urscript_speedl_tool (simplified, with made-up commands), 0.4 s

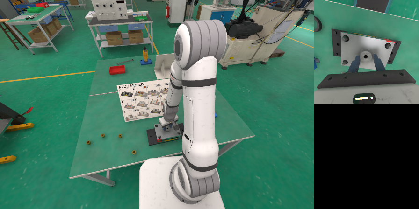R 70 695 383, -1 100 1, -89 0 -45, 41. Base. Camera 1601, 0 76 65, 100 0 0

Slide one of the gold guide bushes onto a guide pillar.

speedl(in_tool([-0.074, 0.159, -0.067, 0.00, 0.00, 0.00]), a=5)
rq_move(161)
set_base([0.000, 0.000, 0.000])
